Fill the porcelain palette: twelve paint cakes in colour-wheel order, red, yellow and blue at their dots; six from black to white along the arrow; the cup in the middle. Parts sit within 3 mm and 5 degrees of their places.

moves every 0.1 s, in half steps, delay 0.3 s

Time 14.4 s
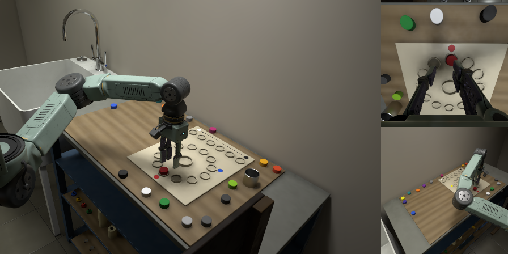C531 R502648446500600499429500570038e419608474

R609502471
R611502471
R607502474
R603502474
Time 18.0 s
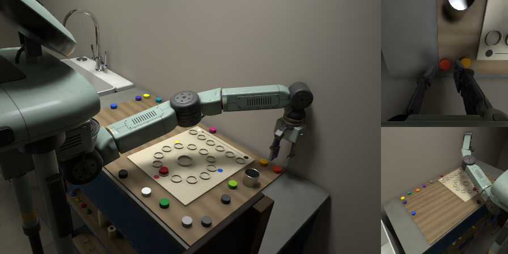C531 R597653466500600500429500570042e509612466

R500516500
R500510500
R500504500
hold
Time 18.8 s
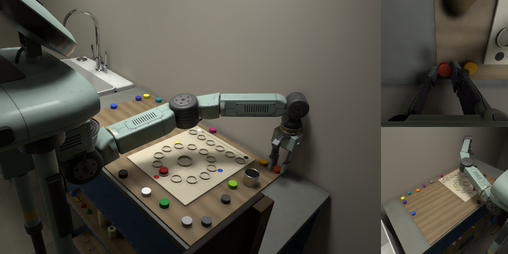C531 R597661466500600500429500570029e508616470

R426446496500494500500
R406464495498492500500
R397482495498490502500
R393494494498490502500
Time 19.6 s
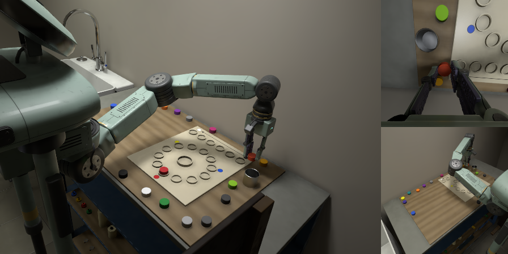C531 R568648464501600501423500564028e486607489

R391498494498490502500
R391498494498490502500
R391500494498490502500
R393500494498490502500
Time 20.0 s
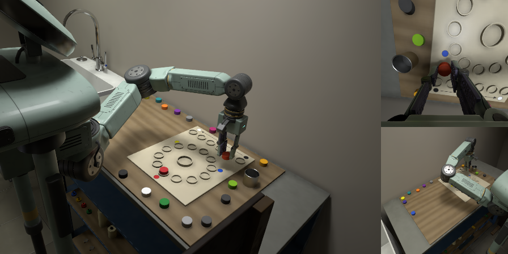C531 R545648463501600501418500558028e466606499

R393500494498490502500
R391500494498490502500
R393500496498492502500
R393506494498492502500
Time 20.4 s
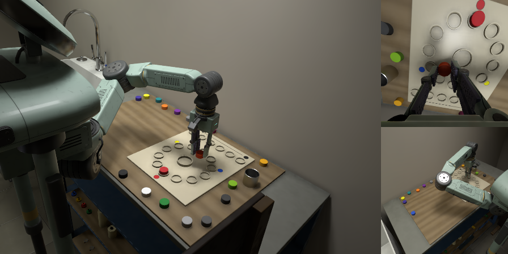C531 R521648462501600501414500551028e446605505

R399512495498490502500
R420514495498490502500
R440514497498492502500e439512491
R471508499
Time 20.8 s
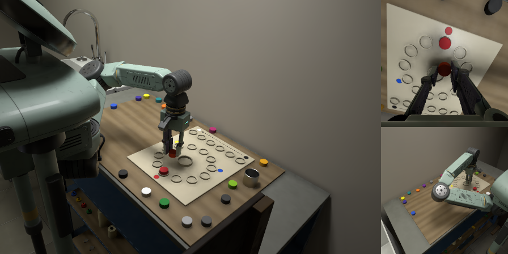C531 R498649460501600501411500546028e425608506

R492504500
hold
R500500500
hold
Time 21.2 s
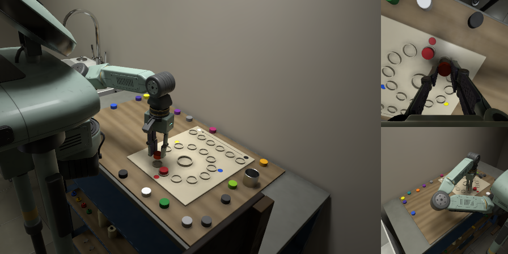C531 R488651460500600500409500541028e412611504

hold
R500516500
R500532500
R500532500
R500522498
R500516500
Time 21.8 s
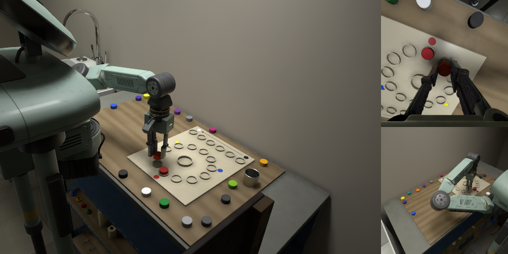C531 R488653460500600500409500541028e412612505

R500512500
hold
hold
hold
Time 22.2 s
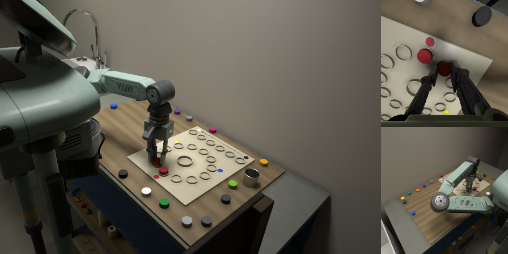C531 R488658460500600500409500541028e412614505

R500500500500500500510
hold
hold
hold
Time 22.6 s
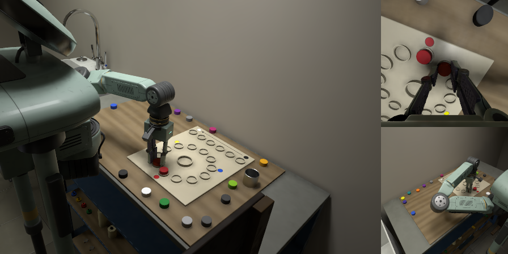C531 R488659460500600500409500541028e412615505

hold
hold
R500474500
R500452508e494472491
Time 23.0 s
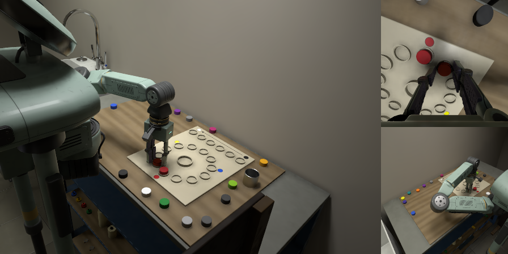C531 R488659460500600500409500541039e412615505

R500458541500498500500e466464480
R499476580500496500504e454484480
R497490602500496500500e447492479
R496498607500496500500e457490480
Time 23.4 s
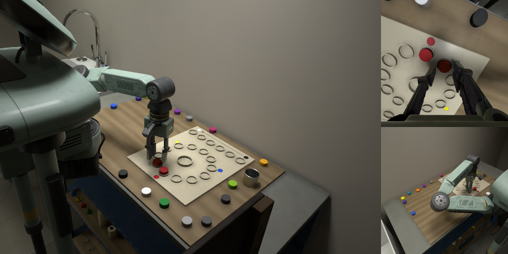C531 R488654460500600500409500542039e411612505

R496500611502494500500e467498486
R496500609
R496502611502496500500e489498494
R496502611502494500500e492480489
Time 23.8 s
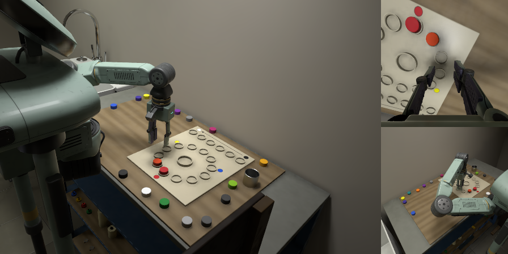C531 R487650480500600499408500539042e401609500

R496500611502494500500e501486496
R498500608502496500500
R498502608502496500500
R498502608502494500500
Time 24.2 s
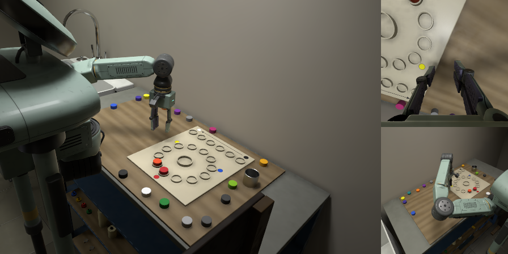C531 R486651504500600499406500535043e398608498

R498502608
R498502610502496500500
R498502610502494502500
R498502608502494502500
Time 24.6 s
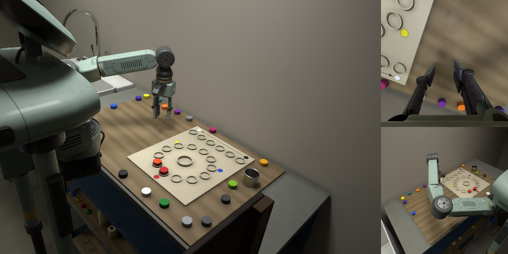C531 R485650528500600499405500532043e401610500

R500508608502496500500
R499514604504496499500
R500518586504496499500
R501516557502496500500
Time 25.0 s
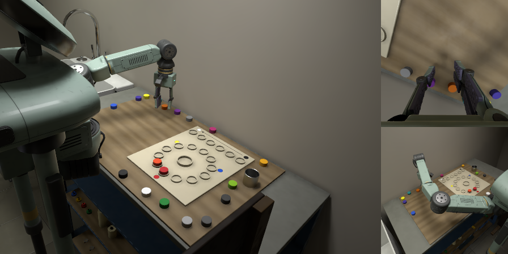C531 R485650552500600499404500528043e411611504

R502510530
hold
R502500502502500502500
hold
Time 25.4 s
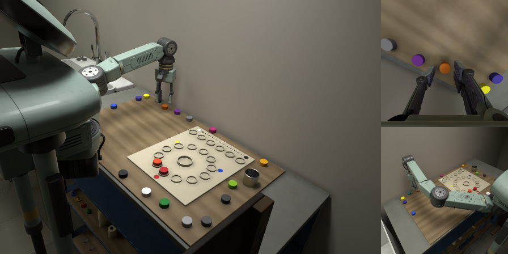C531 R484653570500600499403501525043e422613507

hold
R502518498
R502532498
R502532500
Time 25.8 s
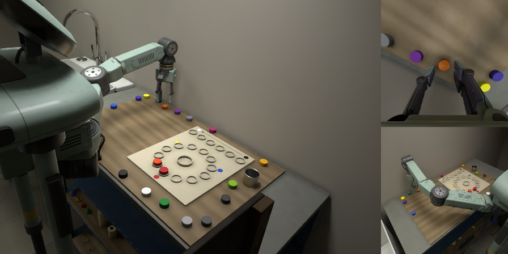C531 R484654571500600500403500525043e424613507

R502524500500500500480
R502516500
R500510500
hold
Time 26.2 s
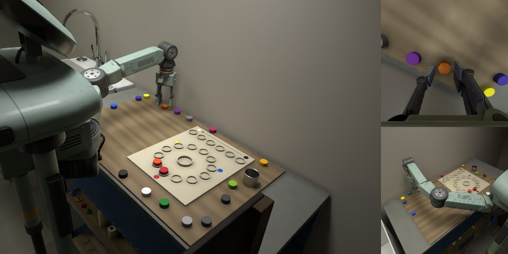C531 R484659571500600500403500525043e422616508

hold
hold
hold
R501476496500500500492
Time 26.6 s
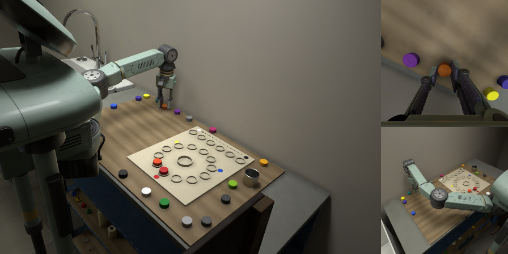C531 R484661571500600500403500525029e422617508

R501452486
R502442455500498498500
R502450426
R501466406500496500500
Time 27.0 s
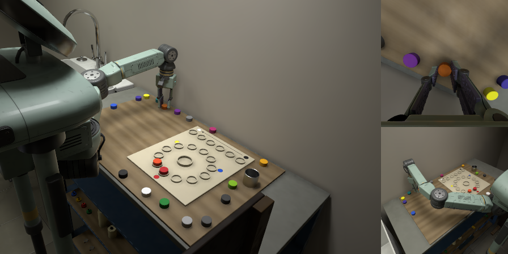C531 R484659571500600500403500525028e422616508

R501486398498494500500
R502496394498494500500
R504498391498494500500
R504500389498494500500
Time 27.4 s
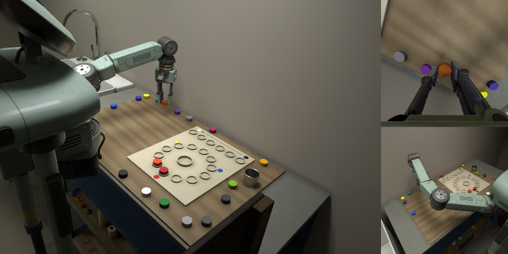C531 R485649556500600501403500523028e413610505

R504500389496494501500
R504500393496494499500
R504500393
R504500391498496500500e483480485
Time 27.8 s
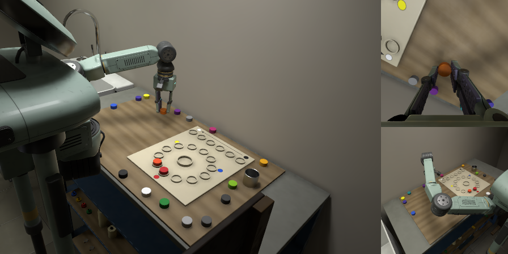C531 R486648533500600502402500519028e403608501

R504500389498494500500
R504500393498494500500
R504500391498494500500
R504506393498494500500
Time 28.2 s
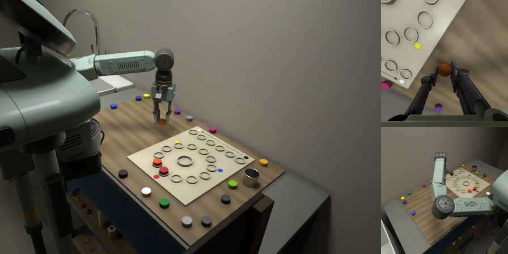C531 R487648509500600501401500515028e398605497

R503512396498494498500
R503514418496496499500e514502508
R501514443496496501500e520520519
R503510471e515520515
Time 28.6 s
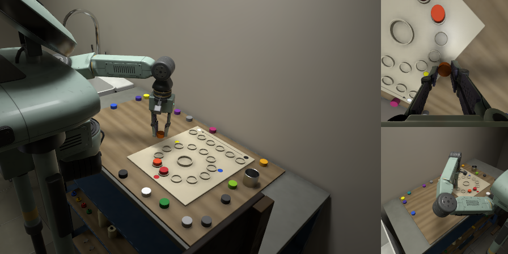C531 R487649486500600502401500511028e398600495

R502504489
hold
hold
R500516500
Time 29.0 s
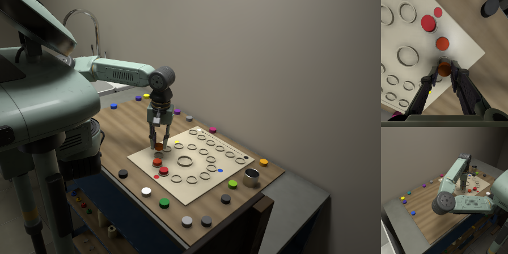C531 R488652473500600500400500508028e401602498

R500532500
R500532500
R500524502
R500516500
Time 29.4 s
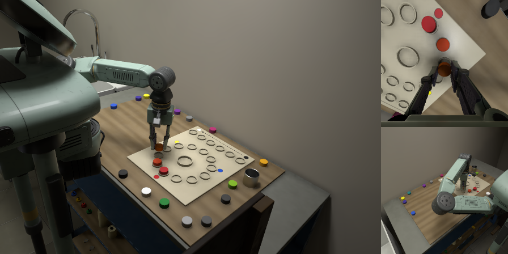C531 R488653473500600500400500508028e401603498

R500510500
R500506500
R500502500
hold
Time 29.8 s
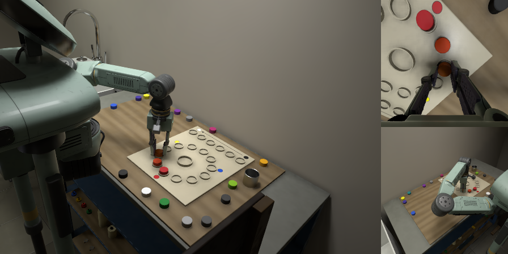C531 R488659473500600500400500508028e401605499

hold
R500500500500500500510
hold
hold
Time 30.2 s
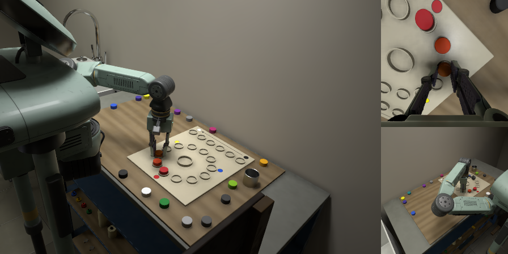C531 R488659473500600500400500508028e401606499

hold
hold
hold
R500474500
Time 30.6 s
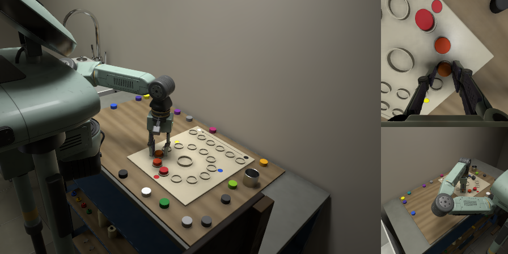C531 R488659473500600500400500508038e401606499

R508452500
R541456500
R578474502500498500504
R600488502e607498529
R606496502500496500500e615512529
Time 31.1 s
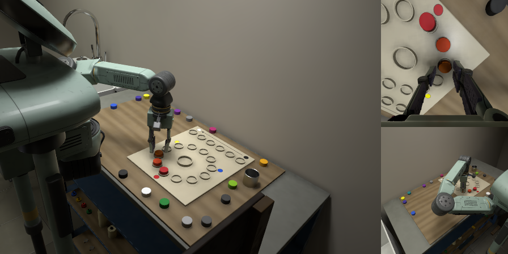C531 R488654473500600500400500508038e402604498

R606502502
R606502502
R606500502502498498500
R608500502502496498500
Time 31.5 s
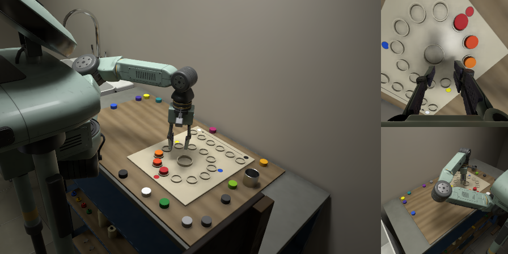C531 R508650473499600499400499506042e424602503

R608502502
R610502502502496498500
R609502504
R609502504502498498500
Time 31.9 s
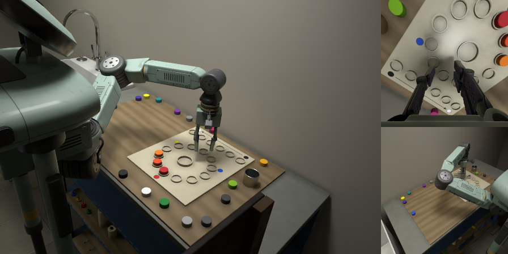C531 R531650474499600500400499504042e446600503

R609502504502498498500
R608504502500498498500
R606508502502496498500
R602514503
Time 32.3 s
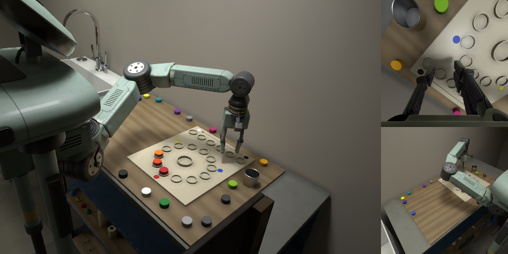C531 R555650474499600500400499502042e468602497

R582516503502498498500
R557518501
R529510503
R509504502
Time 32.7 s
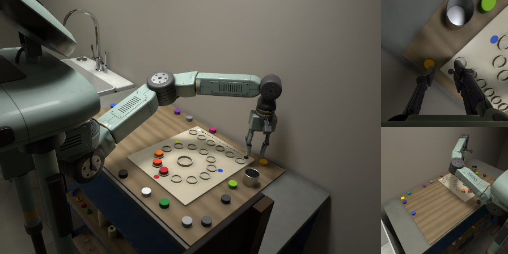C531 R578651474500600500400500500042e490606485

hold
hold
R502518500500498500500
R502532498
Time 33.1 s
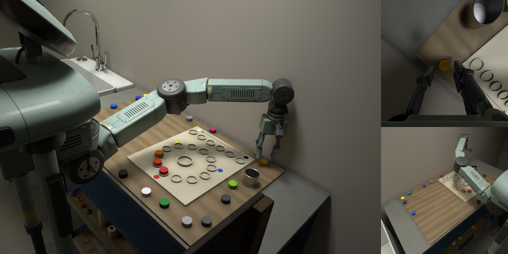C531 R586654475500600500400500499042e496608480

R502534498
R500524500500500500480
R500514500
R500508500
